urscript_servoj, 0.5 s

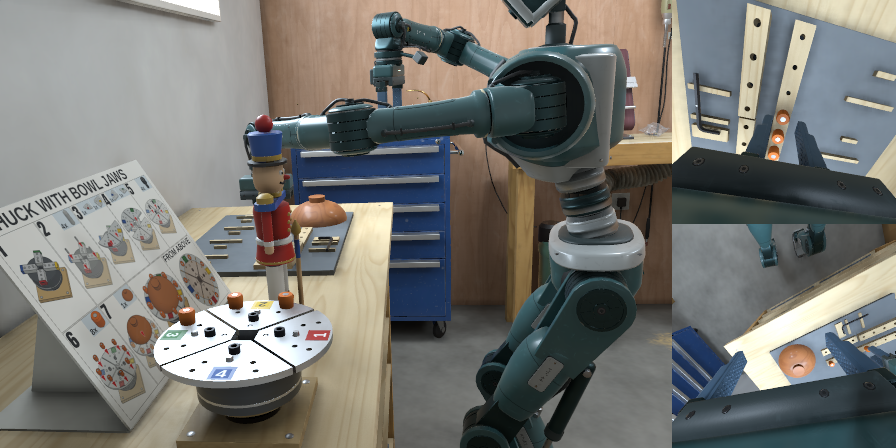R joints 116 33 -90 104 -66 98 -108, 402 -108 283, 0 0 -100, 0 100 0, 110. L joints 86 20 -92 53 88 -85 -42, 609 171 64, 1 0 -100, 97 26 1, 33. Torso joints 407. Base. Camera 2 1263 403, 37 -89 -26, -93 -36 -6
servoj([2.0225, 0.5846, -1.5756, 1.8067, -1.1437, 1.7160, -1.8859]) # right
rq_move(0) # right
servoj([1.4947, 0.3516, -1.6006, 0.9295, 1.5402, -1.4785, -0.7278]) # left
rq_move(179) # left
set_torso([0.407])
set_base([0.000, 0.000, 0.0000])

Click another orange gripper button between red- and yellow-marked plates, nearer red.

servoj([1.4600, 0.3523, -1.6032, 0.9278, 1.5231, -1.4470, -0.7279]) # left
set_base([0.000, 0.000, -0.0003])
